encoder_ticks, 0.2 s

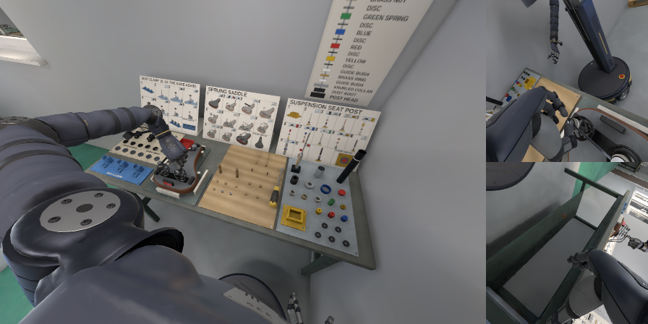R joints -50 12 -5 99 125 -31 135, 229 -164 702, 95 -2 -30, -5 98 -22, 96, tips 15 -12 123, 21 106 124, 4 106 125, -13 107 122, -28 104 102. L joints 63 88 -84 84 126 -85 -119, 342 501 922, 0 0 -100, 28 96 0, 5, tips 18 -32 107, 18 -62 109, 6 -44 67, -10 -40 60, -21 -40 53. Torso joints 740. Head 32 49. Camera 117 41 1449, 56 35 -75, 52 -85 0
1480,2184,1990,3180,3474,1693,3579,96,15,-12,123,21,106,124,4,106,125,-13,107,122,-28,104,102,2762,3053,1094,3006,3479,1084,699,5,18,-32,107,18,-62,109,6,-44,67,-10,-40,60,-21,-40,53,740,2407,2602

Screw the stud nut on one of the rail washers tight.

1479,2183,1991,3179,3475,1692,3577,96,15,-12,123,21,106,124,4,106,125,-13,107,122,-28,104,102,2743,3096,1089,3036,3529,1179,792,5,18,-32,107,18,-61,108,6,-43,73,-10,-41,63,-22,-40,56,740,2407,2602
